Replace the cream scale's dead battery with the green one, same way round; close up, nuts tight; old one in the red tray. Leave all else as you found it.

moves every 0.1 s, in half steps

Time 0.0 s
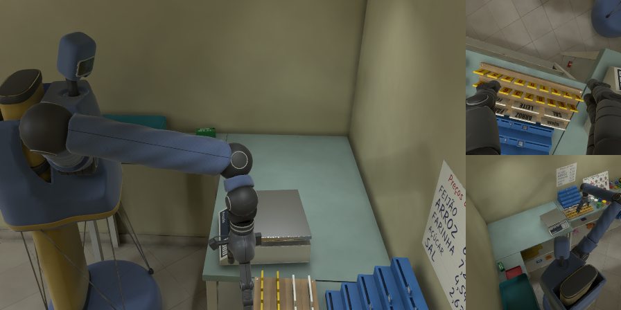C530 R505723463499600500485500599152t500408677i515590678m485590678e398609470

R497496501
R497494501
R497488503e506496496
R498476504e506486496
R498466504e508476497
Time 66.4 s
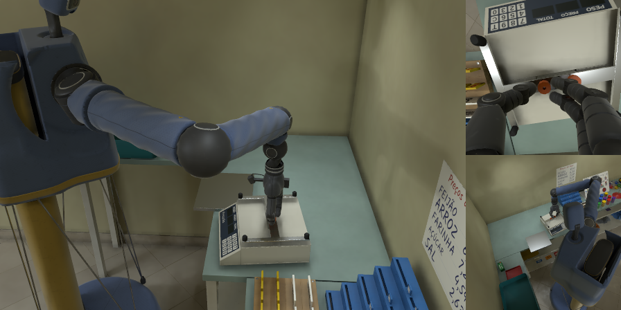C530 R533734549500600500529500596024t500476677i515523678m485522678e484617458

R496498500500598500500e500502500
R496498500500598500500
R497496503500598500500
R497498503500598500500e499504497
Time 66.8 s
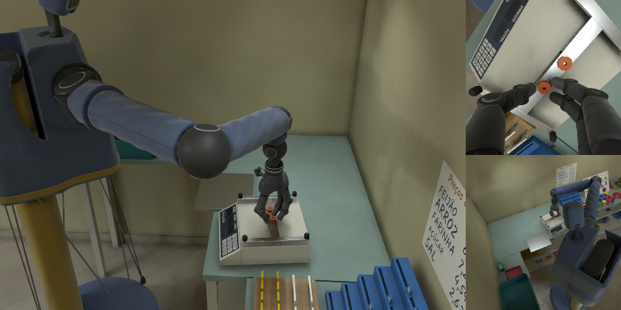C530 R533734549500600500585500553024t500476677i515523678m485522678e484618458

R497500503500598500500
R497500503502588501500
R497500503500554500500
R497498501501518498500
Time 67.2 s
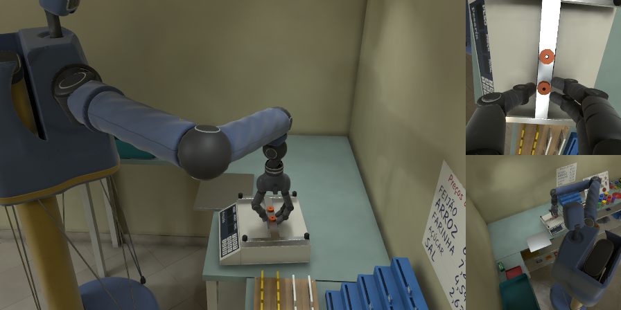C530 R533734549500600500600500505024t500476677i515523678m485522678e484619459

hold
R496496500500500500500
R497496501
Rt500505500i500496501m500496501
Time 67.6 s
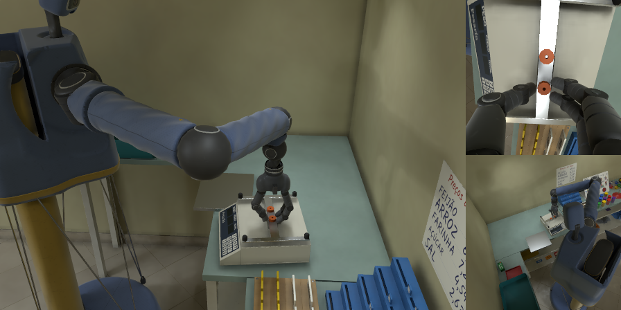C530 R533734549500600500600500505024t500476677i515523678m485522678e484619458

R497498501500498500500
R497498501500496500500i500495500m500495500
R497498501500492500500t500502499i500499499m500499499
R497498501500490500500t500506497i500498498m500498498
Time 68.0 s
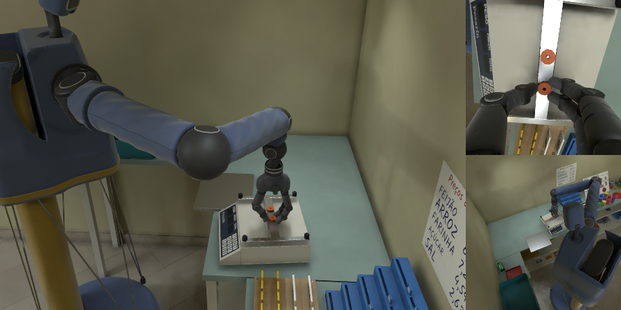C530 R533735549500600500600500509017t500479677i515519678m485519678e484619458

R497496501500488500500t500510496i500495498m500495498e501494503
R499496502500486500500t500511496i500493498m500493498
R499496502500480500500t500511496i500493498m500493498
R500496500501468498500i500493498
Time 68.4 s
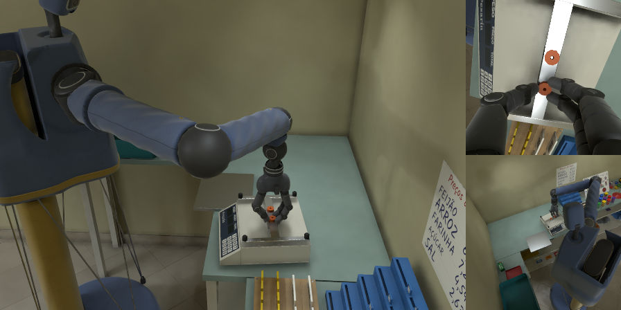C530 R533735549499600500598501522014t500481676i515517677m485517677e484618459

R500496500499440497500t500511496
R500496500498416499500
R500496500498404499500e500496500
R500496500500402500500
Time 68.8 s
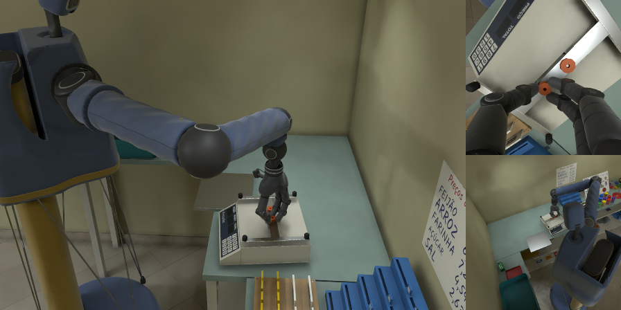C530 R533735549500600500568500573013t500481676i515517677m485516677e484618459

R500496500500402500500
R499496502500402500500e501496503
R499496502498402499500
R501496503499402497500
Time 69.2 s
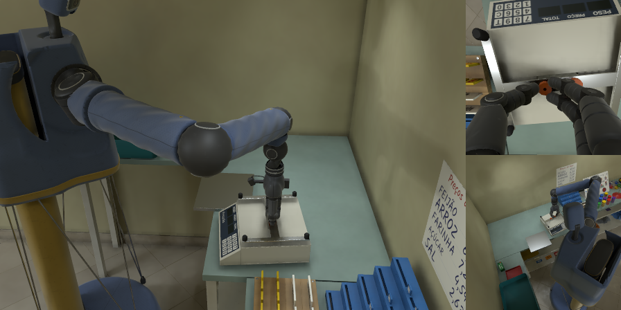C530 R534735549500600500503500600013t500481676i515517677m485516677e484617459

R499496502500402500500e500498500
R499496502500402500500
R498496504498402499500
R498496504499404497500e501498503
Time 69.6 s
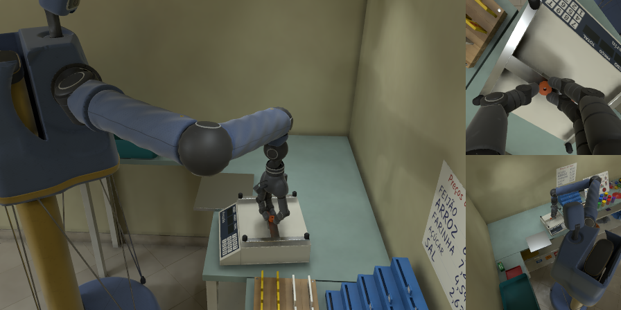C530 R534735549500600500436500577013t500481676i515517677m485516677e484617459

R498496504500402500500
R498496504500402500500
R497496503500402500500e500496500
R497496503499402497500
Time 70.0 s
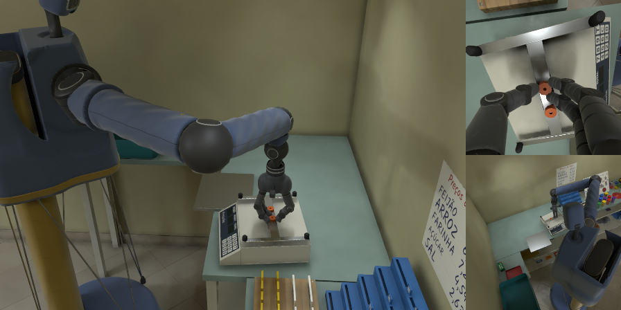C530 R534734549500600500401500516013t500481676i515517677m485516677e485616460

R497496503499404497500
R497496503500402500500e501498503
R497498501500402500500
R497496501498404499500
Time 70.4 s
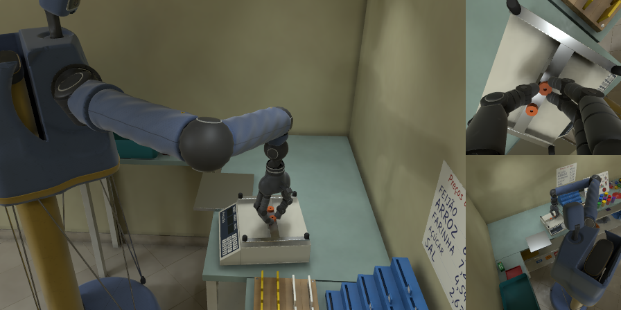C530 R534735550500600500415500447013t500481676i515517677m485517677e485615460

R496496500498404499500i500492496e499498497
R496498500500402500500
R496496500500402500500e498496499
R496496500501402498500
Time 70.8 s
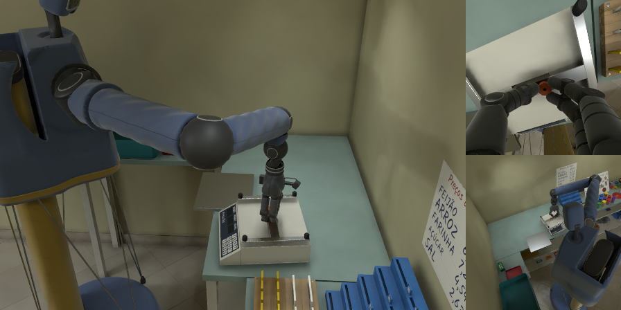C530 R534735550500600500471500404013t500481676i515517677m485516677e485614460

R497496501499404497500
R496496498498402499500e500496500
R497498501498402499500
R497496501500402500500
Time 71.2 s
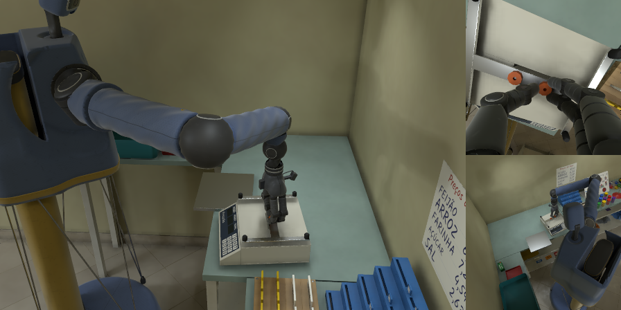C530 R533735550500600500541500409013t500481676i515517677m485516677e485613460

R498496499500418500500e497498497
R498492499500454500500
hold
hold
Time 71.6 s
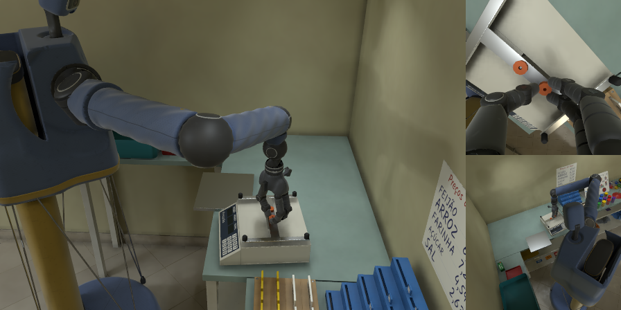C530 R533734550500600500566500425013t500481676i515517676m485516677e485612460

Rt500509497i500494498m500496499
Rt500510496i500493498m500495498
hold
R497494501
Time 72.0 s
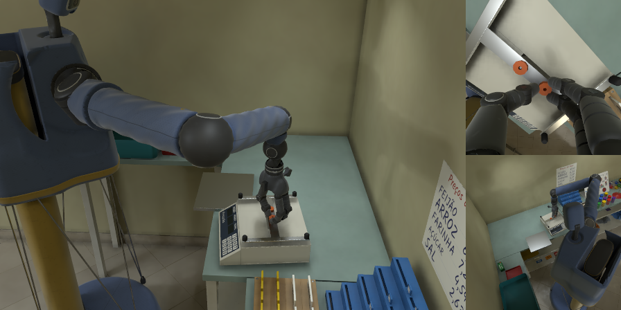C530 R533734550500600500566500424013t500481676i515517677m485517677e485612460

R497490501
R497486501
R497484501
R497478501500504500500
